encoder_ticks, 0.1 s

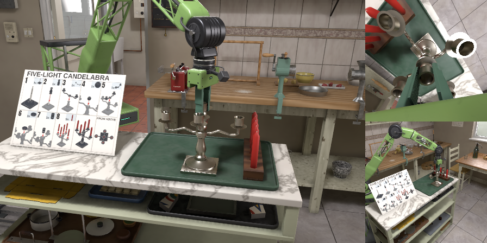R joints 0 34 87 0 59 165, 903 -3 197, 0 0 -100, 26 -96 0, 29. Torso joints 572. Base. Camera 1585 -669 511, -71 61 -34, 65 76 1
2050,2436,3038,2047,2718,3920,29,572,0,0,2048

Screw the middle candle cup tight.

2051,2435,3040,2047,2717,3920,39,572,0,0,2048
